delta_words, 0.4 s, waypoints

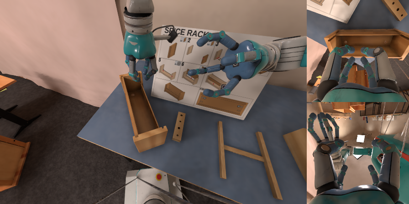R 110 124 187, -96 -1 -27, 20 -71 -67, 86, tips 0 -49 123, 50 0 123, 0 50 123, -50 0 123. L -39 206 273, -5 100 3, 89 6 -45, 24, tips 0 18 123, 19 0 123, 0 -19 123, -19 0 123. Base. Head -5 52. Camera 395, 0 79 62, 100 0 0

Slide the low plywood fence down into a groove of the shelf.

R right 0 open 1t500500500i501500500m500500500r500500500 L left 44 up 62 near 9 close 1i501500500m500500500r500500500 B500500500 E499500
